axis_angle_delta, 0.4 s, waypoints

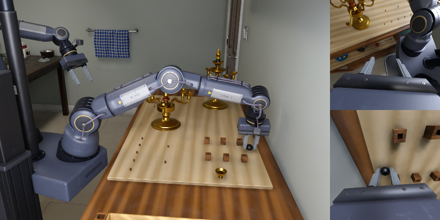R 293 -776 32, 25 7 -97, -26 97 0, 27. L 290 -37 222, -13 -56 -82, -97 24 0, 60. Base. Camera -794 -830 581, 87 33 -36, 35 -94 0

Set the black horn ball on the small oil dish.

right position: 1.3 4.1 5.2; rotation: -0.02 -0.01 1.00 7.4; gripper: 0.0
left position: 0.0 0.0 0.0
base: 0.0 0.0 0.0
